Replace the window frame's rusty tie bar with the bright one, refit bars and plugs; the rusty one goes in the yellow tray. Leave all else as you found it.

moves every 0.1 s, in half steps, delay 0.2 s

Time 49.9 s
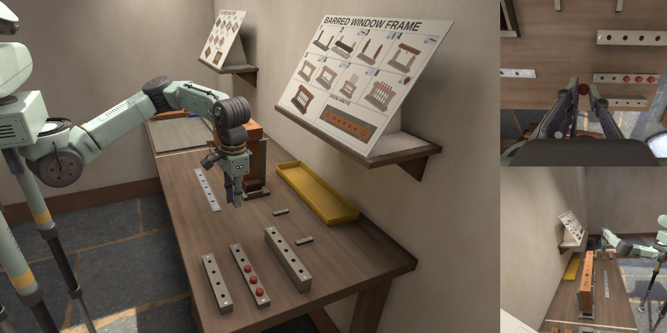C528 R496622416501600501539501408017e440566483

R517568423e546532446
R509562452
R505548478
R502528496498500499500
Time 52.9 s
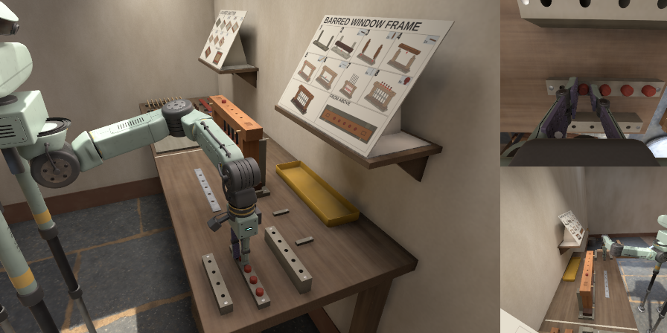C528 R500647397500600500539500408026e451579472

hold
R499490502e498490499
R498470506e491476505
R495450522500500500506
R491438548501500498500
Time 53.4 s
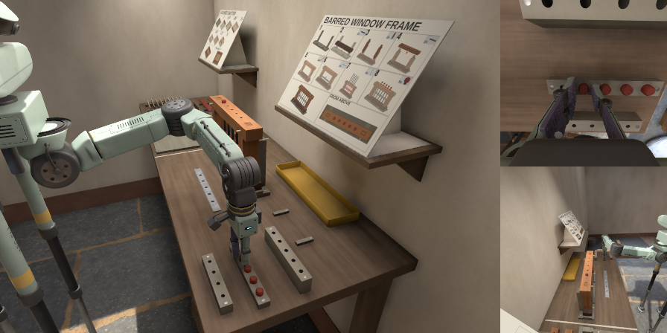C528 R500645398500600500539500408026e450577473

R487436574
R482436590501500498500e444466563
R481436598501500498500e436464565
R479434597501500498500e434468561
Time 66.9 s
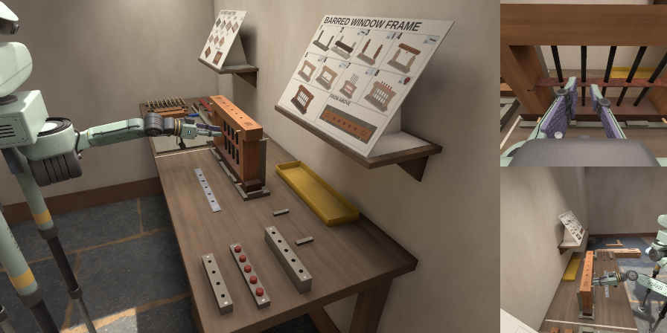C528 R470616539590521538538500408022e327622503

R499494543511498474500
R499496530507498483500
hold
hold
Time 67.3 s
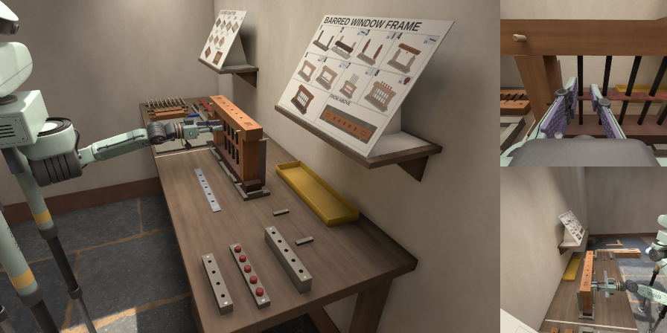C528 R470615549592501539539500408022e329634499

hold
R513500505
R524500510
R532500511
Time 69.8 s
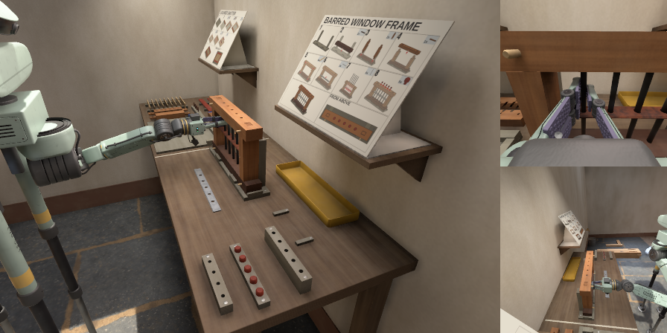C528 R476609551592500539539500408009e336632504

R496494498498500504500
R496498498498500504500
hold
R500504500
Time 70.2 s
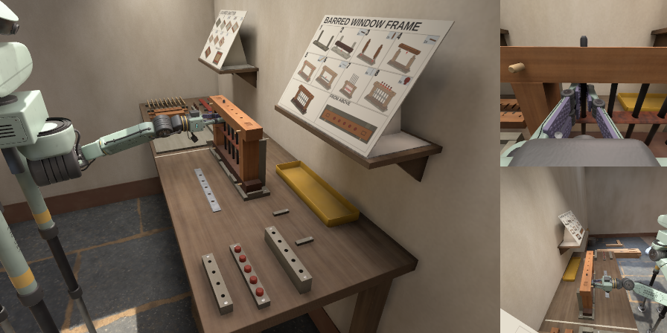C528 R476607551592502539539500408009e335629505

R500510500499500502513
hold
hold
hold
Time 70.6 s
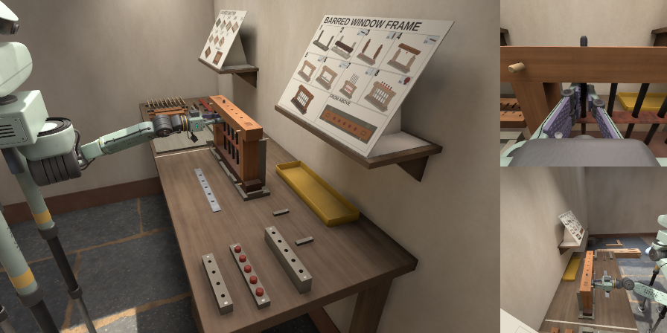C528 R476608551592503539539500408011e335630505

hold
hold
R496500498
R484504491e482496492
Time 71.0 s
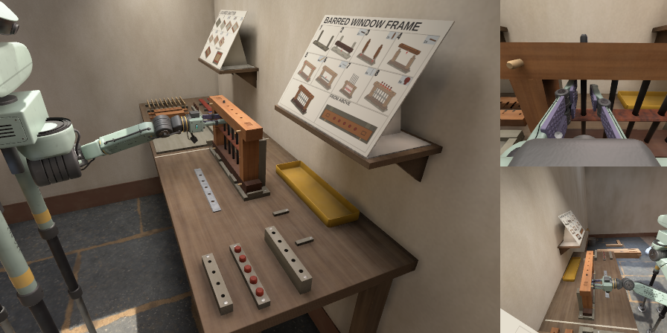C528 R476609551592503539539500408022e335629505

R472508484
R477512471501500498500
R491516459
R510522450502500496500
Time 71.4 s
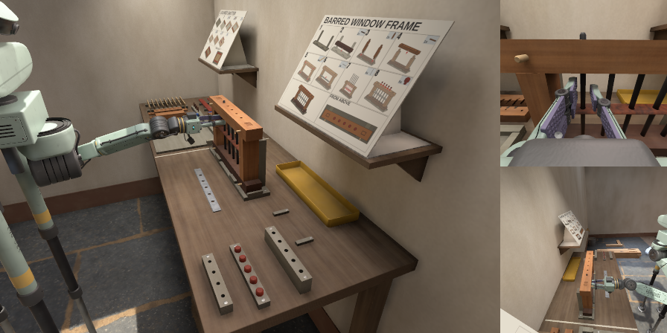C528 R472610548592503539539500408022e331631502

R521522450502500496500
R530518465
R533508488501500498500
R533504503
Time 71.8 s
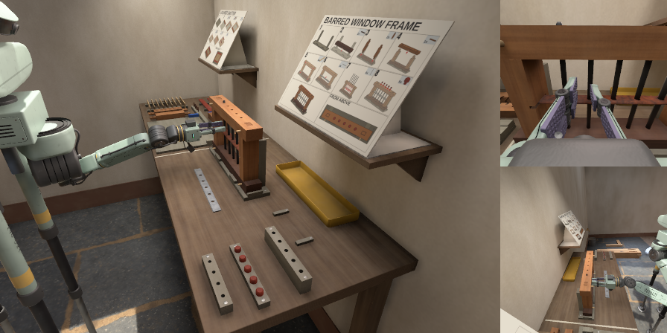C528 R475614539592500539539500408022e335643497

R529502508
R517500507
hold
hold
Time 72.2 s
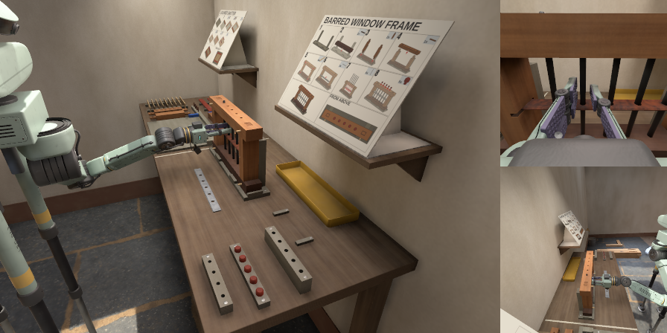C528 R481615540592500539539500408022e341645499

R500500500500500500478
hold
hold
hold
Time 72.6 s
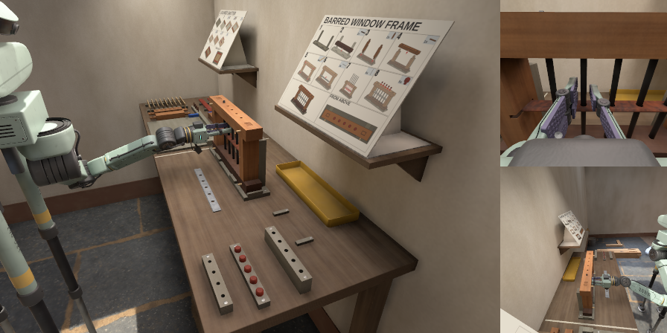C528 R481615540592500539539500408014e341645499

hold
hold
hold
hold
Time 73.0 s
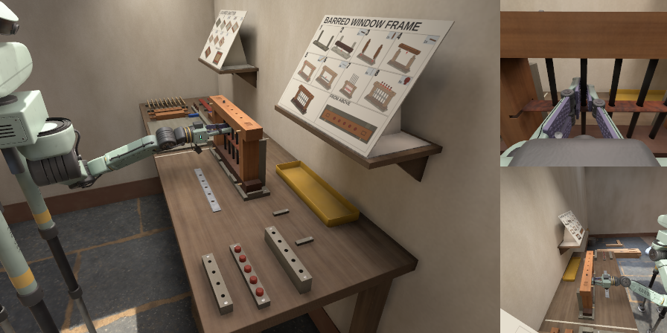C528 R481615540592500539539500408009e341645499

hold
hold
R500492500
R500482500
R501474498
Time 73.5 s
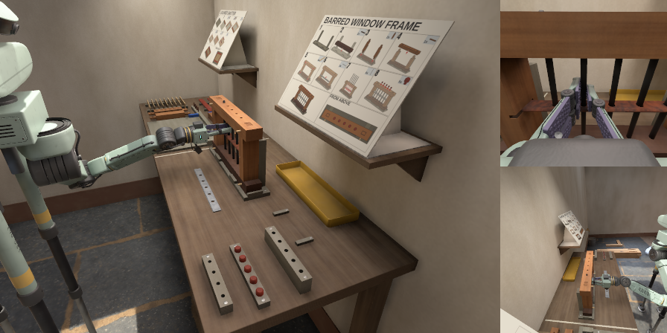C528 R481615540592500539539500408009e341644499

R500472500
R500472500
R500478500
R499488497499500502500
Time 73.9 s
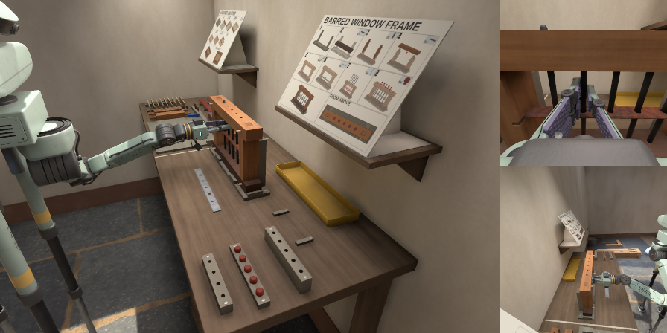C528 R481610540592500539539500408009e341641502

R496496498498500506500
hold
hold
R498504499e495492502
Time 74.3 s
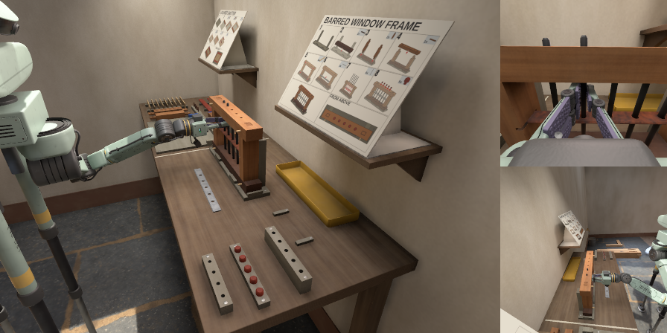C528 R481607540592503539539500408009e341638503

R498508499500500500513e496494500
Re496498498
R500506500
R500502500
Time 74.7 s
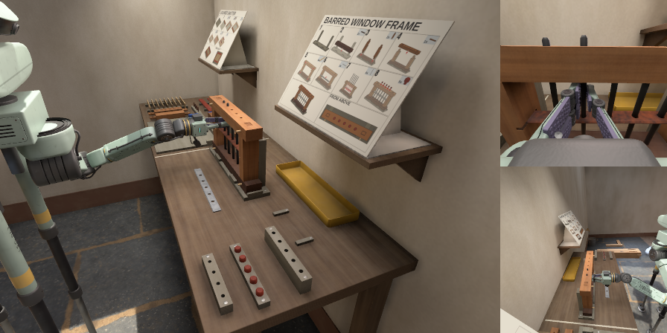C528 R481608540592502539539500408011e340638503

hold
hold
R498502499
R483504493
R472506484
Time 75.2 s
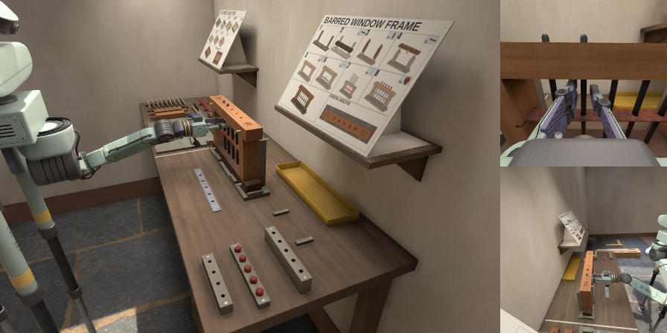C528 R481609540592503539539500408022e340638503

R477512471
R493518458501500498500
R510520450
R521520450502500496500
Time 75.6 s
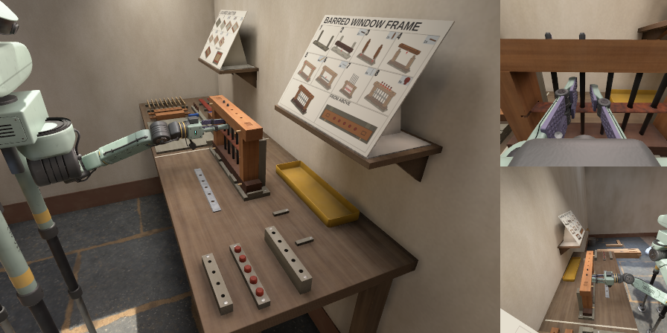C528 R476610535592502539539500408022e337642498

R529516467
R534512486
R533504503
R529500508
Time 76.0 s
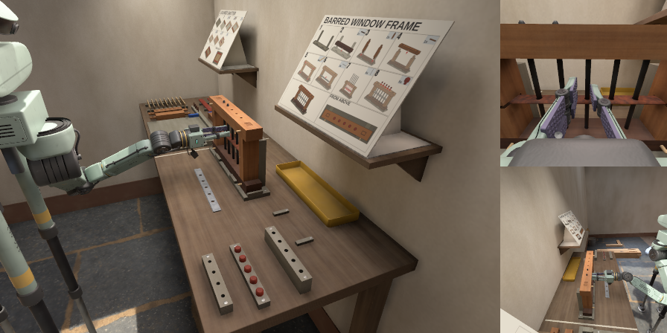C528 R481614527592500539539500408022e343651495

R517500507
R505500504
hold
R500500500501500498478
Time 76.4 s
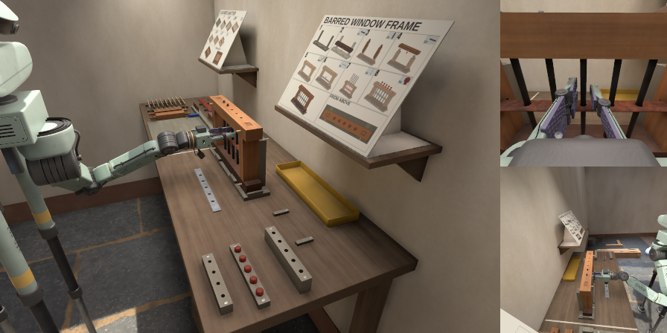C528 R486615528592500539539500408022e347651497

R500500500
hold
hold
hold
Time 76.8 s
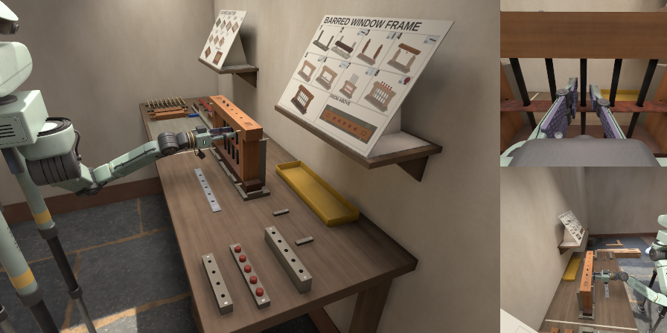C528 R486615528592500539539500408014e347652496

hold
hold
hold
hold
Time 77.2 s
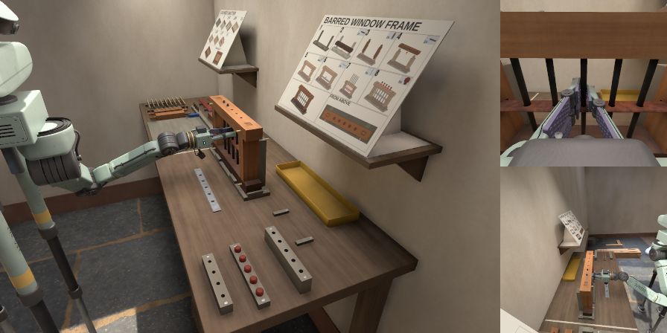C528 R486615528592499539539500408009e347652496

hold
R500492500
R500484500
R500474500
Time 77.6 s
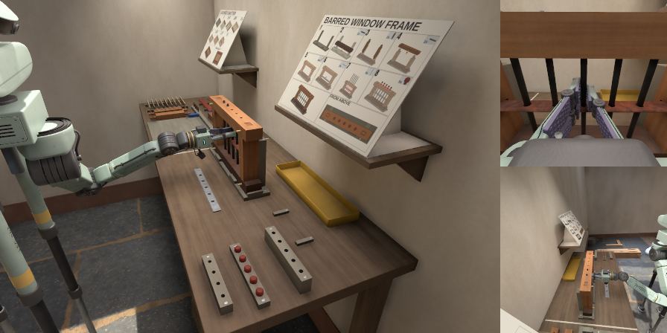C528 R486615528592500539539500408009e347651496

R500470500
R500472500
R499478497
R498486499498500504500
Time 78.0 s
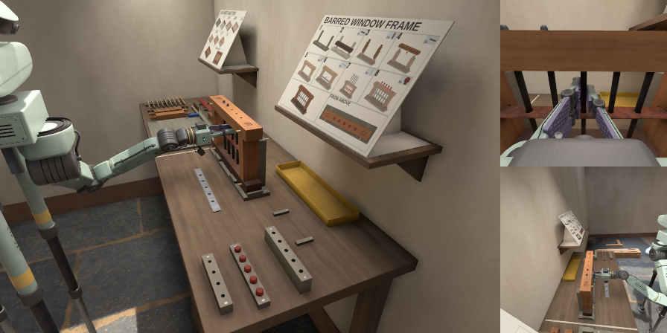C528 R486609528592500539539500408009e348648499

R498496499498500506500
hold
R498502499499500502500
R498506499
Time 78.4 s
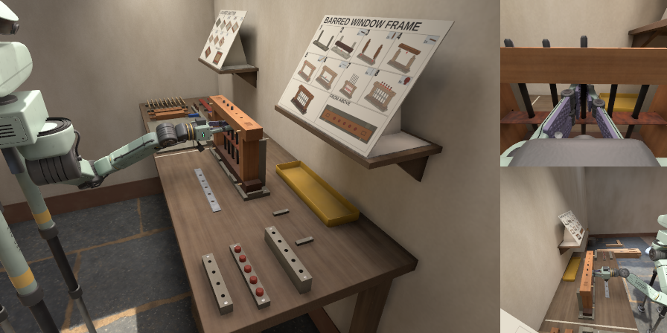C528 R486607528592502539539500408009e348646501

R498510499499500502513e492492503
R498512499e492492503
Re495494502
hold
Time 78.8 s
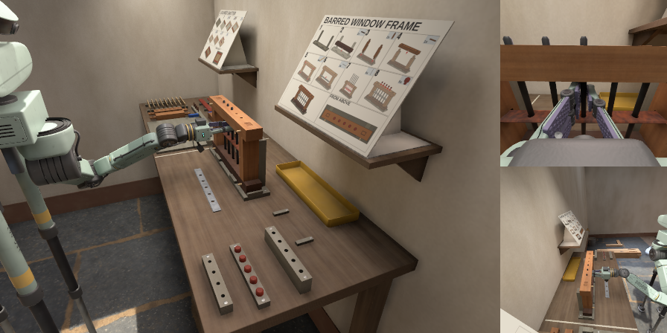C528 R485609528592502539539500408015e347645501

R498500499
R485502494
R472506484
R475512470
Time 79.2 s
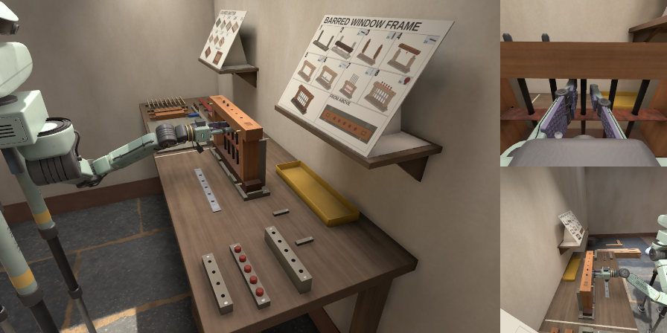C528 R484609527592503539539500408022e346645501

R492518458501500498500
R510522450502500496500
R523522449
R529516467501500498500
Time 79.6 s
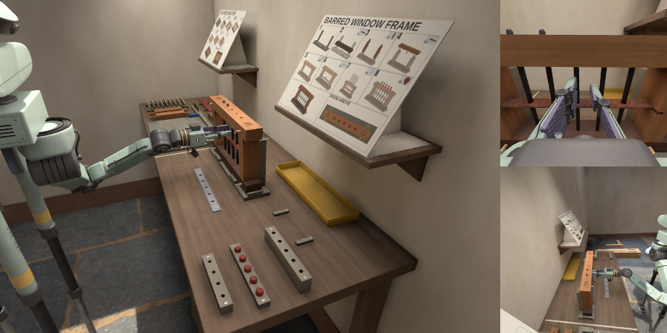C528 R482612520592501539539500408022e345652495

R532510485
R531504504
R530502510
R518500508
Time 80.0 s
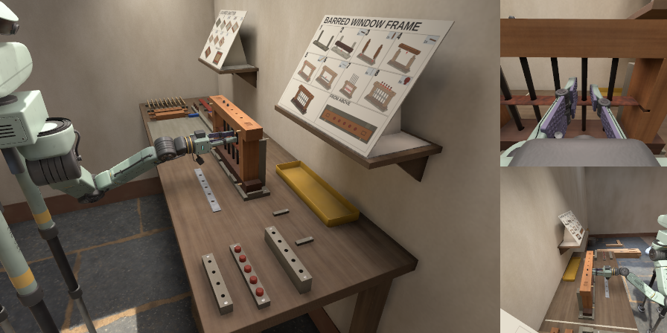C528 R488614516592500539539500408022e352657493

hold
hold
R500500500501500498478
hold
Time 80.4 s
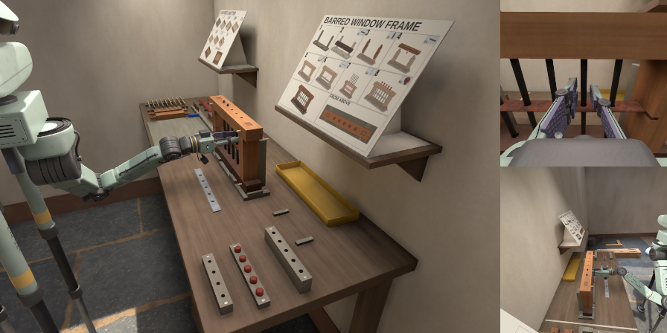C528 R490614517592500539539500408022e354657494

hold
hold
hold
hold
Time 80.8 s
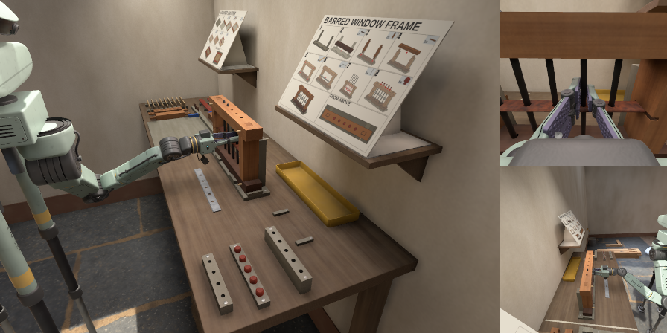C528 R491614517592499539539500408009e354657494

hold
hold
hold
hold
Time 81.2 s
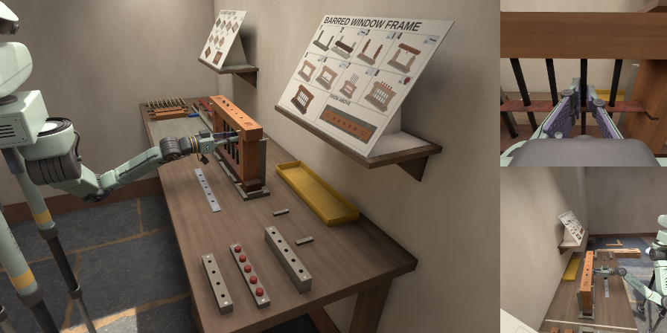C528 R491614517592499539539500408009e354657493

R501492498
R501484498
R498474499
R498470499
R500472500
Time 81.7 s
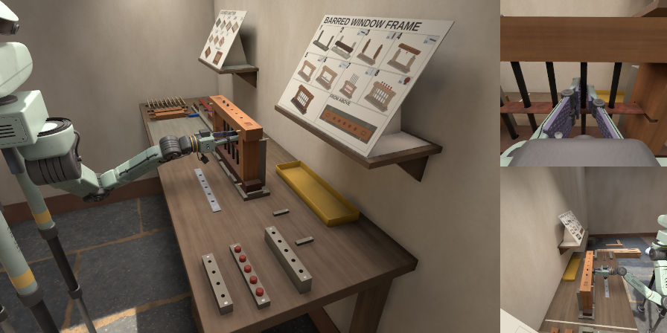C528 R491613517592500539539500408009e355656495

R500480500499500502500
R498488499498500504500
R496494498498500506500e494476519
hold
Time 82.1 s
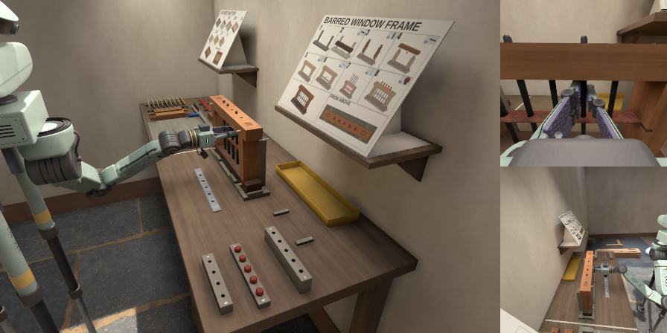C528 R491608517592501539539500408009e356652498

R498500499
R498504499
R498510499499500502513
hold
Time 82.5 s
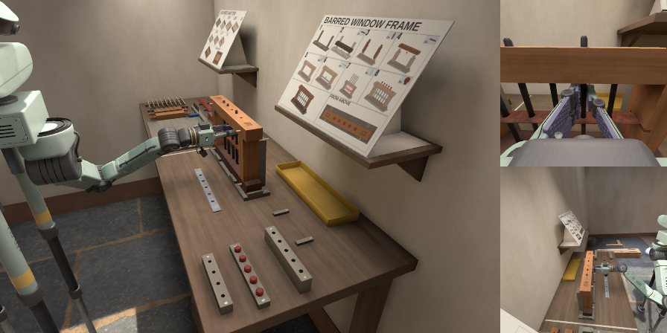C528 R490607517592502539539500408009e356651500

hold
hold
hold
hold
